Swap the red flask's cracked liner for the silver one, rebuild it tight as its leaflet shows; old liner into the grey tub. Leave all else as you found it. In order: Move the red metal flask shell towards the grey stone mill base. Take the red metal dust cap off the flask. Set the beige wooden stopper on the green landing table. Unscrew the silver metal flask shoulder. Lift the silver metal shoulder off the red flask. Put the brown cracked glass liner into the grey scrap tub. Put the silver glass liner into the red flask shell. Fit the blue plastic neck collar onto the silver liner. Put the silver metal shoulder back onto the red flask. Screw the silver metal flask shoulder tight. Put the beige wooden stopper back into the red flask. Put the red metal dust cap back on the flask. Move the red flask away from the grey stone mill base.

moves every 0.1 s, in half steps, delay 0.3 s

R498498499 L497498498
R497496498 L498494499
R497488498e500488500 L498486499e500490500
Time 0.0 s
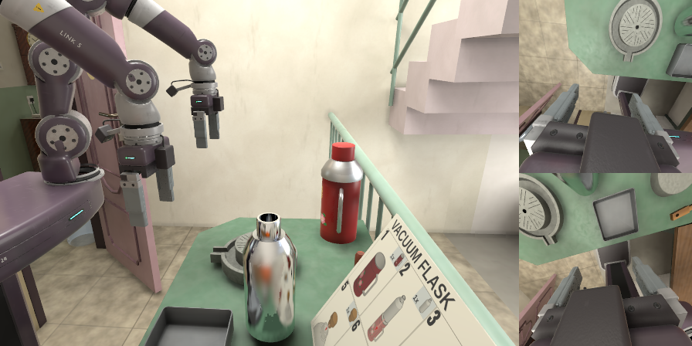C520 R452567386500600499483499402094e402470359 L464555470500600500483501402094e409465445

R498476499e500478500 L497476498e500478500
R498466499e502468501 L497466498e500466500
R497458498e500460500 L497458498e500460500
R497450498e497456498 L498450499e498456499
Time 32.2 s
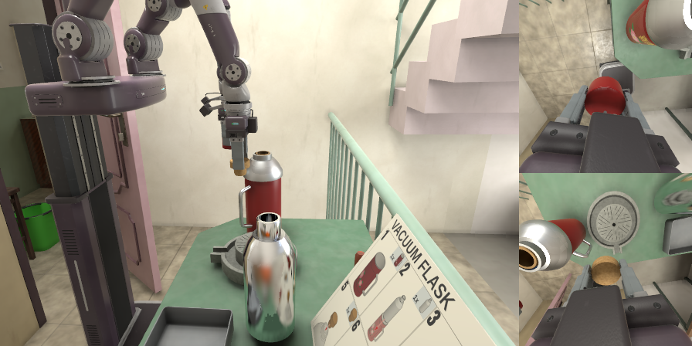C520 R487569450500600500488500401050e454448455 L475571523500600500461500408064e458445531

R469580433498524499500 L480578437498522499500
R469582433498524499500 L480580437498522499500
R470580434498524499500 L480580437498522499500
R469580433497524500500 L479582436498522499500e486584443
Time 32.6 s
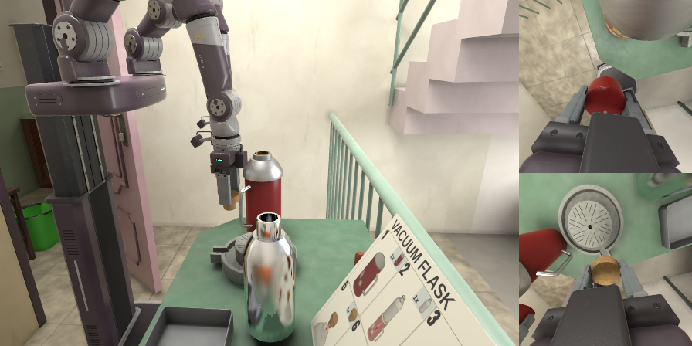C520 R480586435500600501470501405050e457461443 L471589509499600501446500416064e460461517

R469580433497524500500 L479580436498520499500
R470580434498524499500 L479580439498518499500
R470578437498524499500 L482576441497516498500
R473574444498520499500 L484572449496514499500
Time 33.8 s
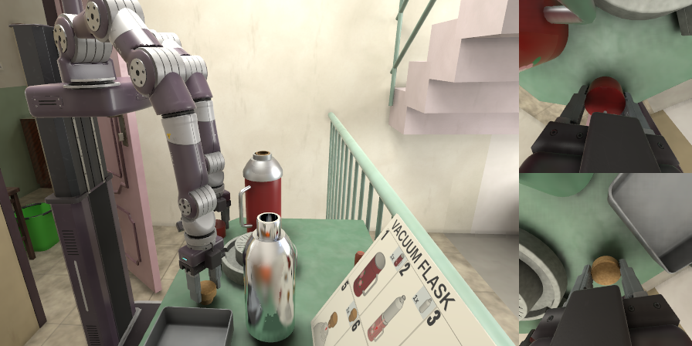C520 R467630405500600500439500421050e450506419 L463632481500600501425500434064e448509498

hold
R499494504 L500494503
R498474503 L499470502
R499454502 L499444502500500500488
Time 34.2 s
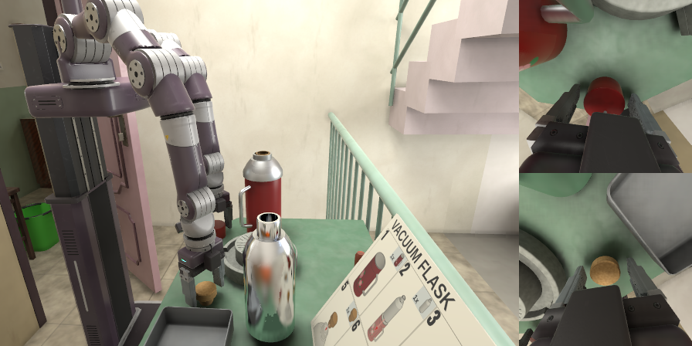C520 R467630405500600500439501421076e450506419 L463632481500600500425500434090e448509498

R500448500 L502424501500504500500
R498456503 L503412502502508501500
R499472502 L509400502502516501500
R499488504498498499460 L513392503500524500500
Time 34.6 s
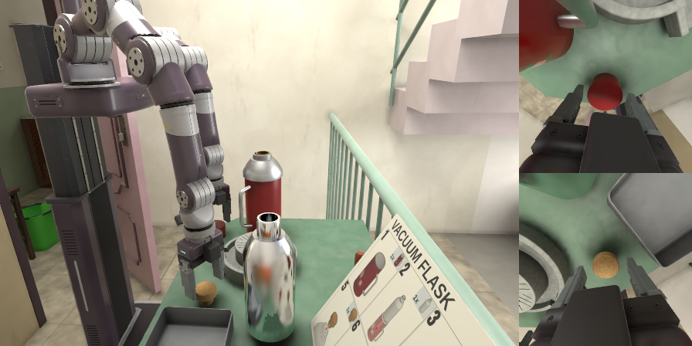C520 R467624405501600500439500421076e450501418 L463624481500600500424500434078e449502497

R501490521493494492500 L516390502500528500500
R502482540488490486500 L516390502502528501500
R504476554486484479500 L515390504502528501500
R505472565484480475500 L516390505502528501500
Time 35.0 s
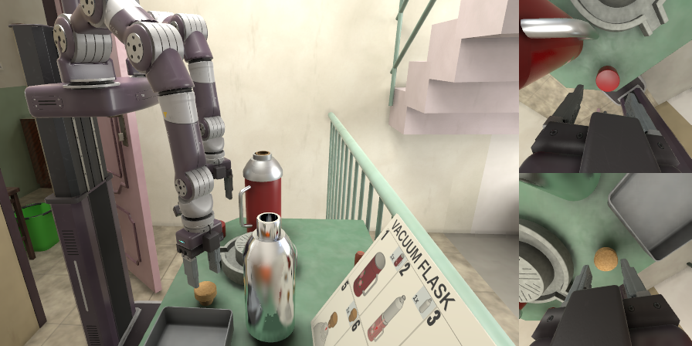C520 R467619406502600499440500420040e451495418 L465602481501600499416500446078e450482497

R506470570484480472500 L515392504502528501500
R506472568486480472500 L518392503502528501500
R507472566486478472500 L528394504502528501500
R507472566488476470500 L542404505502528501500
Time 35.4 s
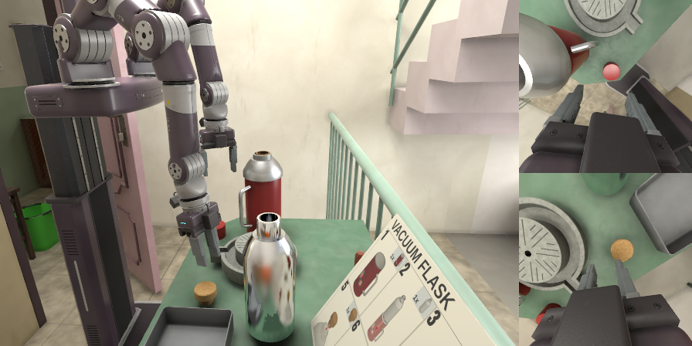C520 R469614418519598489450500413036e452489427 L469579482500600500407500464078e449460502

R507472566490476470500 L568436510502524501500
R509472567492476471500 L594470512502518501500
R509472567492476471500 L601502513502516501500
R510472569493474470500 L596520513500514500500
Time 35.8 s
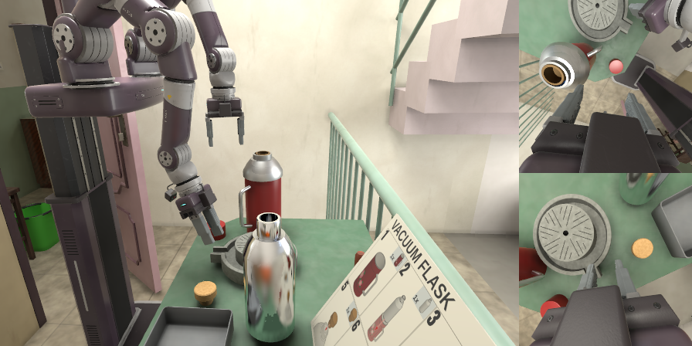C520 R471608433541590484465500406036e453487439 L477558482500600500401500484078e446445509

R507472569496474469500 L574526512498512499500
R505472569498474470500 L551522509500516497500
R502472570498474470500 L526512505500546497500
R503472568500474470500 L508504503498580499500
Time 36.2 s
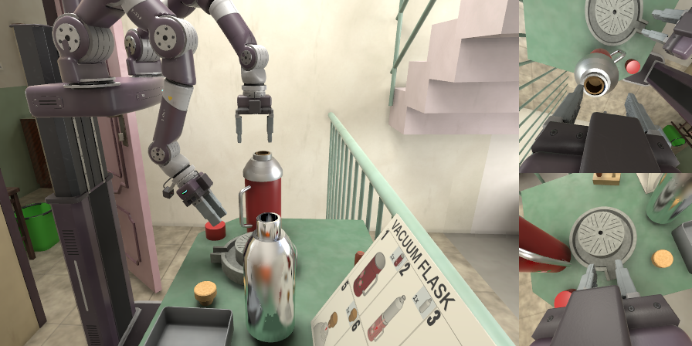C520 R473602447561578489483499402036e452489450 L498559484499600501400499495078e456453513

R505476559502478474500 L499500502498596499500
R505482546502484481500 L499498502498592499500
R500490526501490488500 L499498502500558500500
R500496510 L499498502500520500500
